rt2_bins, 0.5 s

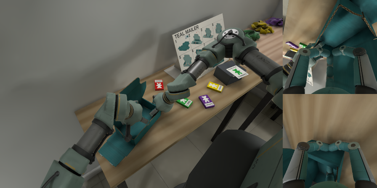R 515 -130 16, 44 4 -90, -82 43 -38, 5, tips 0 -9 130, 6 1 129, -14 9 132. L 502 -3 104, 15 -49 -86, 39 83 -40, 5, tips 0 15 131, 7 -4 131, -7 -4 131. Base. Camera 200 252 675, 49 -46 -74, -71 -70 -4

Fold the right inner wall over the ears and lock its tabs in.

0 128 128 128 128 128 128 253 128 128 128 128 128 128 128 128 128 133 116 125 128 128 128 247 128 124 128 129 129 128 128 127 128 128 128 128
